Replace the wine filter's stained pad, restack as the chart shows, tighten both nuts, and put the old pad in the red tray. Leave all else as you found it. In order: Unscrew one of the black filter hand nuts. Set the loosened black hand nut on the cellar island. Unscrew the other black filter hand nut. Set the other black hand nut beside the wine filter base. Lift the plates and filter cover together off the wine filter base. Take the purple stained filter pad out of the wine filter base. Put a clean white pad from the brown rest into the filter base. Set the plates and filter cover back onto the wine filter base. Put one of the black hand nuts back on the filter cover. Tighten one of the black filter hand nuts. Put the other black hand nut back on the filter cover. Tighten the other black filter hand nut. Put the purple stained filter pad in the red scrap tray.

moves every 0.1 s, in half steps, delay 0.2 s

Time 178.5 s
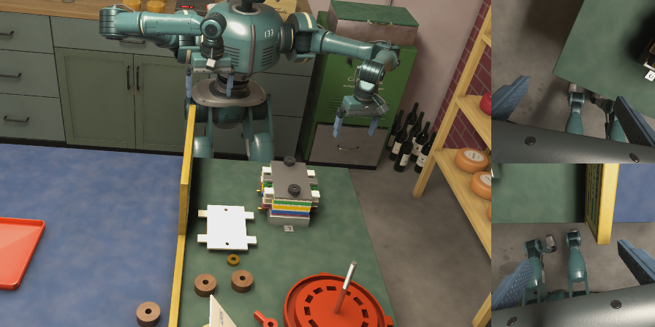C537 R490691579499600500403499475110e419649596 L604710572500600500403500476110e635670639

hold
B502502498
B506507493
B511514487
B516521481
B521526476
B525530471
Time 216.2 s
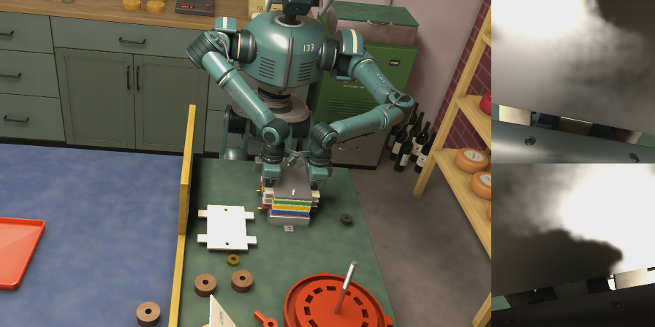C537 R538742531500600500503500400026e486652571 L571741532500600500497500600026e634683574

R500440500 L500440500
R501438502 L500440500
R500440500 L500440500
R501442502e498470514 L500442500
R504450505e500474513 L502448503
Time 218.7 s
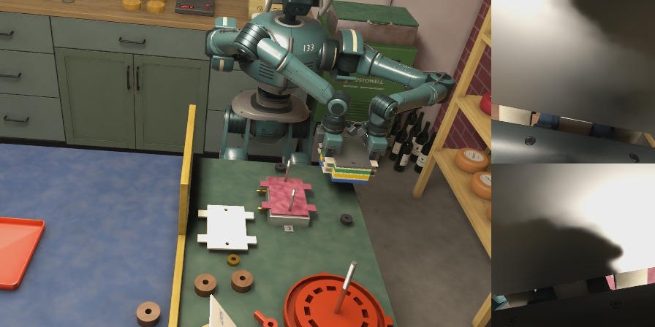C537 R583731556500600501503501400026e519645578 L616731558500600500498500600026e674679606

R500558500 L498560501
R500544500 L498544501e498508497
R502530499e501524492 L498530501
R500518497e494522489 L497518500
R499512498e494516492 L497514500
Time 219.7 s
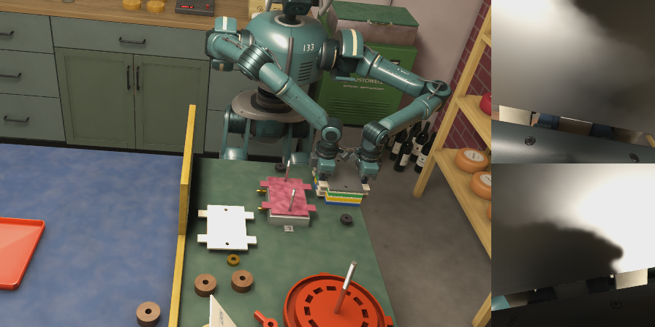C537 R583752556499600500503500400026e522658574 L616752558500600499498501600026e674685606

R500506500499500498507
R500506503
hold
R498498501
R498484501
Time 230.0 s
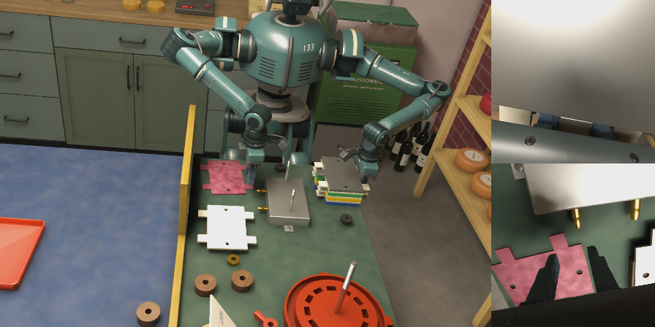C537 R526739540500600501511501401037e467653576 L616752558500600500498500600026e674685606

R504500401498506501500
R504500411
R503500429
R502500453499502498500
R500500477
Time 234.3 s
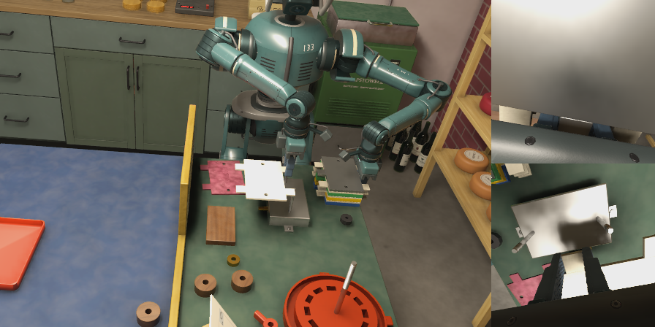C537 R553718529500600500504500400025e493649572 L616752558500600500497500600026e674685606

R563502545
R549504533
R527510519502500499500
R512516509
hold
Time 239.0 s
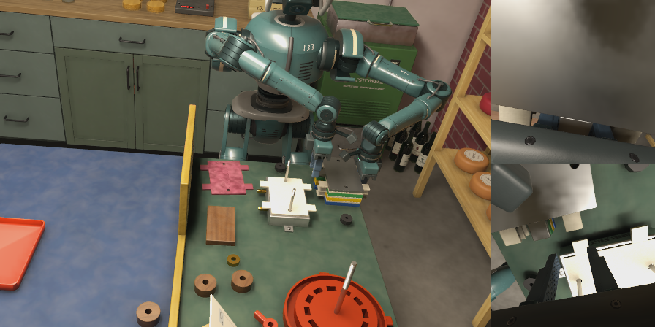C537 R575729547500600500503500400037e509651573 L616752558500600500497500600026e674685606

R518500524
R507500509
hold
hold
hold
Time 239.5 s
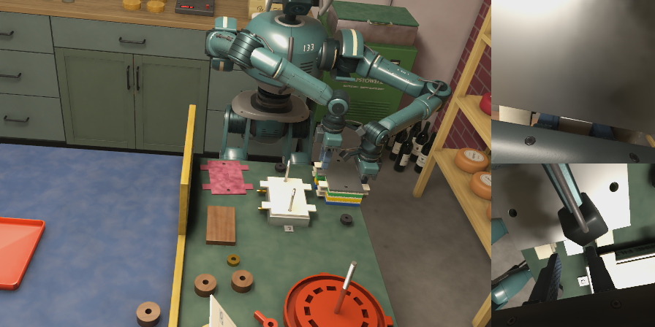C537 R583729557500600500503500400033e514650575 L616752558500600500497500600026e673685606

hold
R502512499
R502524499
R500538497
R499548498
R500554500
R500552500
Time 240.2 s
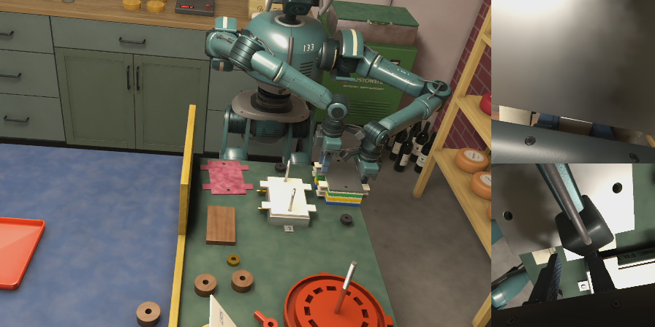C537 R583734556500600500503500400033e515652574 L616752558500600500497500600026e673685606

R499550498
R500550500
R502542499
R500530500
R499518498
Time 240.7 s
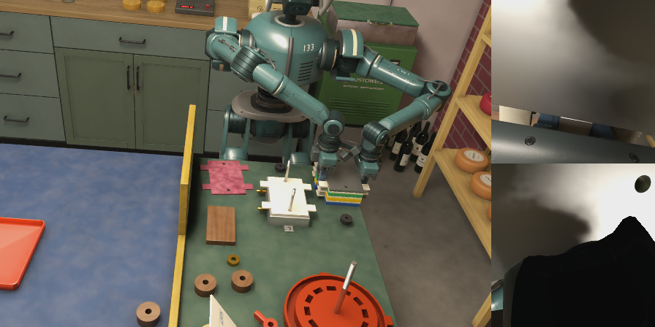C537 R583748556500600500503500400033e518660572 L616752558500600500497500600026e674685606

R499508498
R500502500
hold
R500500500500500500484
hold
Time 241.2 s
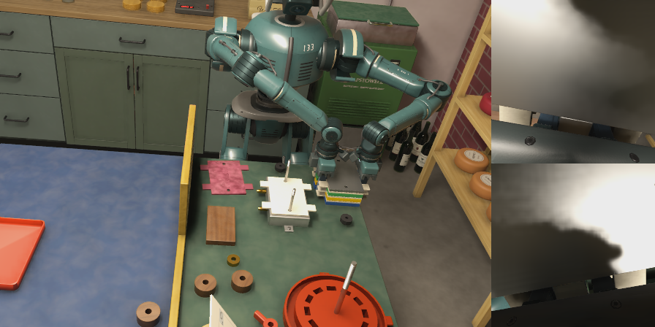C537 R583752556500600500503500400033e519663572 L616752558500600500497500600026e674685606

hold
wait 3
R499492498 L498492501
R499480498 L498480501
R500456500 L498456501
R501436502 L500436503
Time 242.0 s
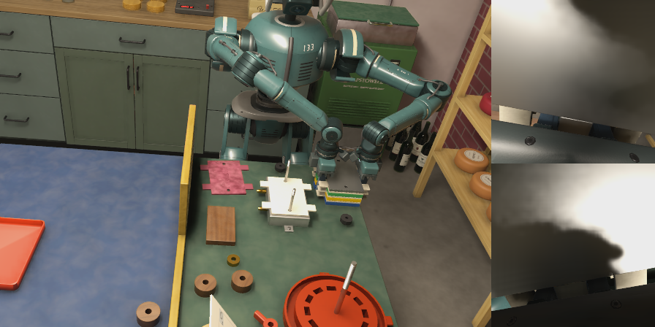C537 R583752556500600500503500400026e519663572 L616752558500600500497500600026e674685606

R501420502 L498422501
R500414500 L498416501
R500410500 L498414501
R500414500 L498416501
R496424498 L496426498
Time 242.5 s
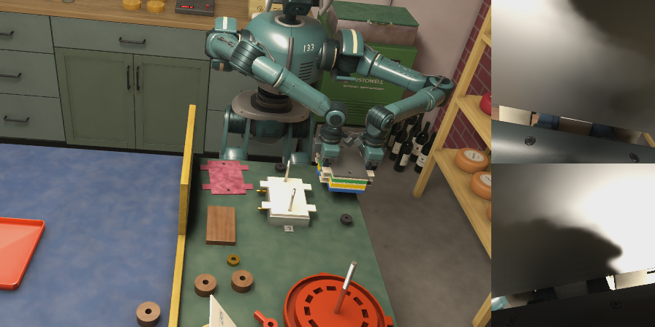C537 R583736556500600500503500400026e516654574 L616736558500600500497500600026e674680606

R491436495 L488438494e489470486
R476456486e476474506 L473458485e482478473
R460474478 L459476476e472490461
R440488465 L440488465e458494446
R427496458 L427498458e443494436
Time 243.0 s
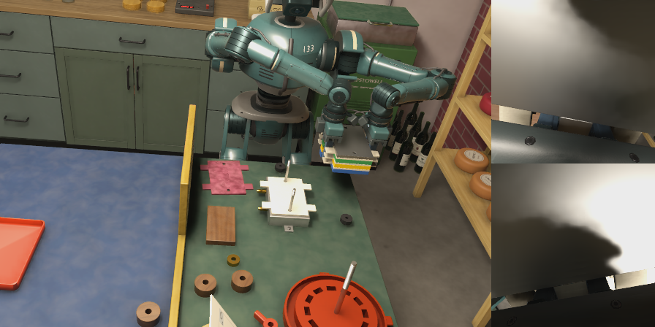C537 R580719555500600500503500400026e511645576 L613719556500600500497500600026e672674603

R422498454 L420498453
R419496454 L420498453
R420496456 L422496454
R419496454 L420498453
R419496454 L420498453
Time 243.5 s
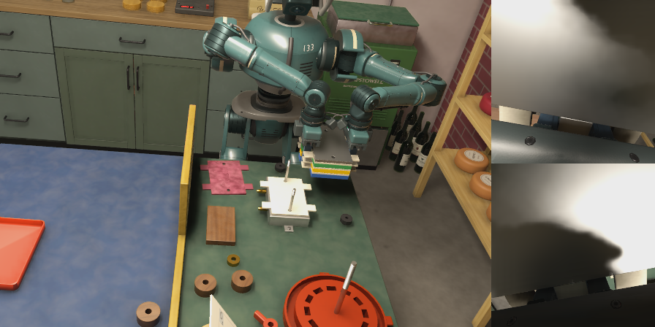C537 R562718544500600500503500400026e496644574 L595717545500600501498499600026e657672587

R424496458 L426498456
R439498467 L442498464
R455498474 L456500473
R473504485 L475504484
R487508493 L488510491
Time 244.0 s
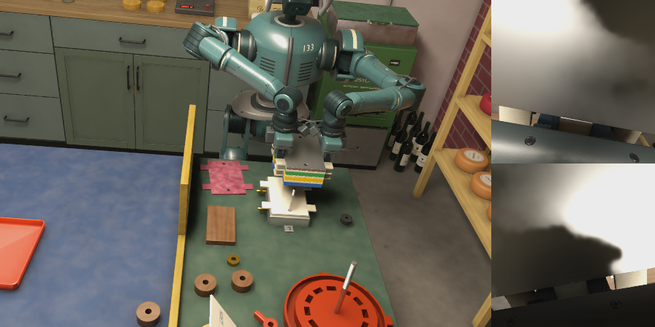C537 R542718533500600500503500400026e482646574 L575718534500600501498499600026e637672576

R494506499
R498500501
L503496500497498500500
hold
hold
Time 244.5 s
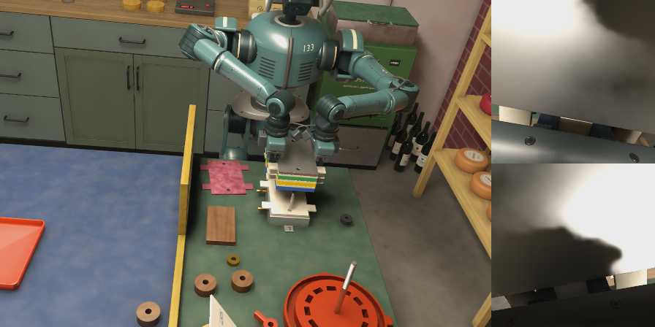C537 R538720530500600500503500400026e480647574 L571720532500600501498499600026e633672574

hold
R500498500 L503498500
R500500500 L504500499
R500504500 L504504499
R498506501500502500500 L503506500
R498506501 L503506500
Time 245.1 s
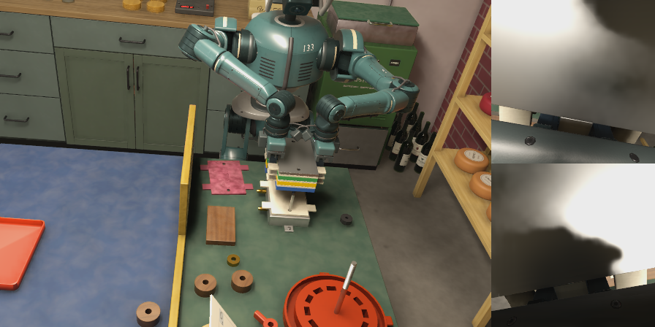C537 R538720530500600500503500400026e480647574 L571720532500600500498500600026e634673574

R498504501 L503504500
R498502501 L503502500
hold
hold
hold
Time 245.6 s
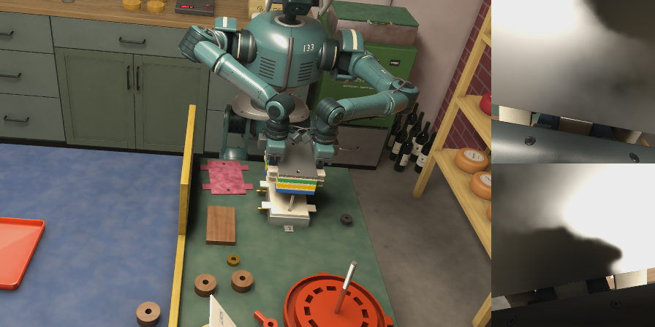C537 R538722530500600500503500400026e480648574 L571722532500600500498500600026e634674574

R498504501 L503504500
R498512501 L503512500
R498520501 L503520500
R498526501 L503526500
R498530501 L503530500
R498530501 L503530500
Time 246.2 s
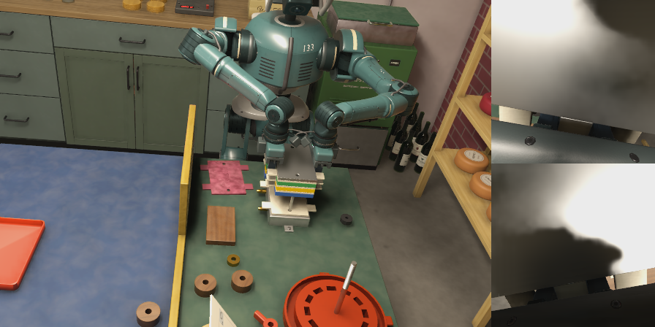C537 R538726530500600500503500400026e480650573 L571726532500600500498500600026e634675574

R498530501 L504530502
R498530501 L504530502
R498530501 L503530500
R498528501 L503528500
R498526501 L503526500
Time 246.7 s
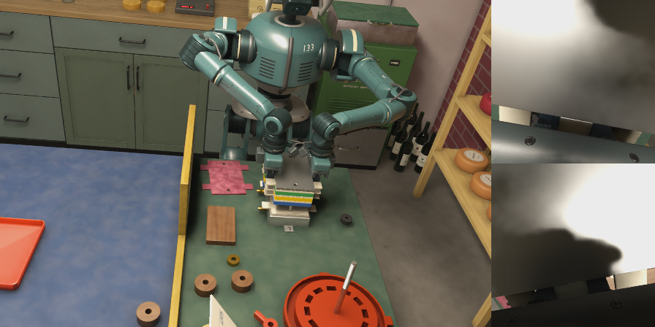C537 R539735530500600500503500400026e481654572 L571734532500600500497500600026e634679574

R498524501 L503524500
R498518501 L503518500
R498510501 L503512500
R498504501
hold
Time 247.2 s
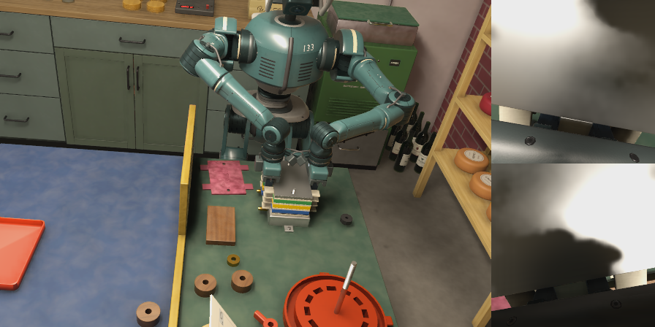C537 R538742530500600500503500400026e482657570 L571741532499600500498500600026e634683574

hold
hold
L500496500500500500500
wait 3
R500500500500500500510 L501500502500500500510
R500500500500500500507 L501500502500500500507
hold
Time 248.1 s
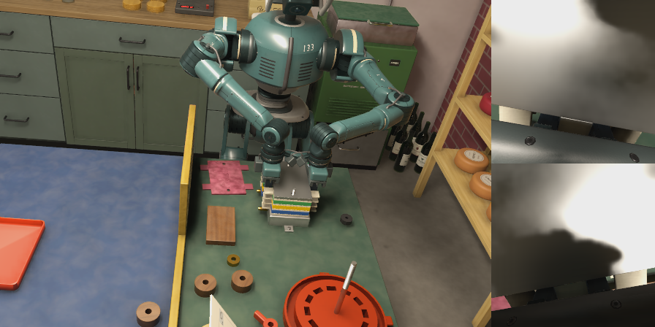C537 R538742530500600500503500400026e482658570 L571741532500600501498499600026e634683574

hold
R500496500 L500496500
R500484500 L500484500498498501500
R500468500 L503466500
R501448502 L501446502
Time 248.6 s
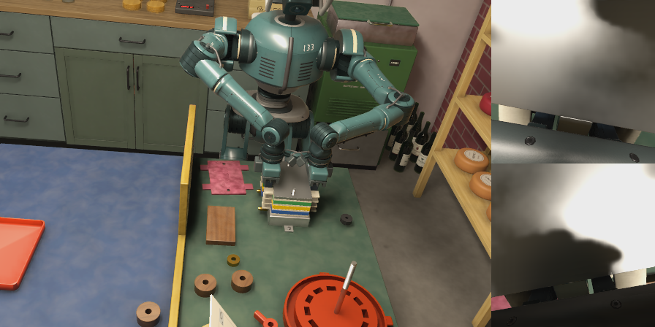C537 R538742530500600500503500400033e482658570 L571741532500600501498499600033e634683574

R501436502 L500432500
R498432501 L500428500
R495436504 L508436497
R487444513 L523454487500496500500
R471456525 L546472474500490500500
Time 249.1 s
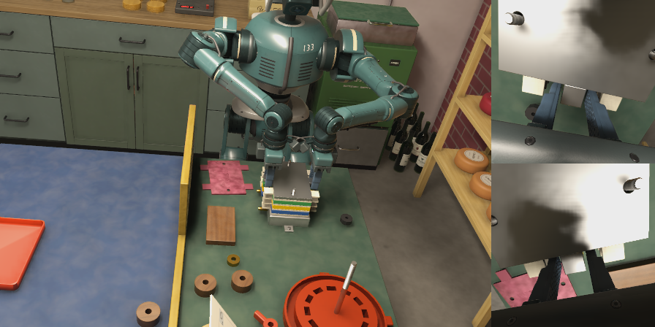C537 R538729530500600500503500400033e480652572 L572727532499600500497500600033e635676574

R454468538 L570488463500486500500
R442478550 L587496455500484500500
R439482552 L589502454500484500500
R438480553 L579512459500486500513
R436480552 L555536470499490498500
